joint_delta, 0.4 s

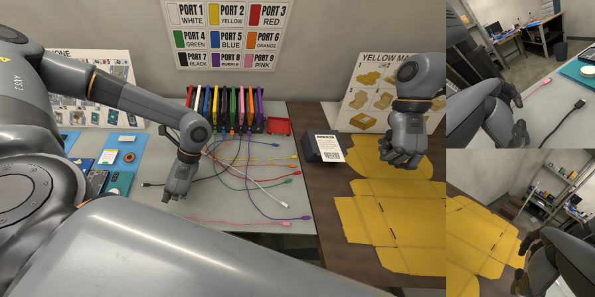R joints 107 68 -128 80 -59 99 4, 484 -347 165, 3 -8 -100, -98 -21 -1, 13, tips 17 26 108, 26 67 109, 6 44 75, -13 40 67. L joints 79 75 -110 125 -72 80 66, 235 220 61, -4 23 -97, 99 13 -1, 10, tips 17 -28 107, 26 -65 109, 6 -44 75, -13 -40 66. Torso joints 635. Base. Head 18 58. Camera 116 22 576, 51 17 -84, 31 -95 0

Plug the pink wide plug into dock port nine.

R500500500500500500500501t500500500i500500500m500500500r500500500 L413766435590456419469501t500500500i500499500m500500500r500500500 B500500500 E500500
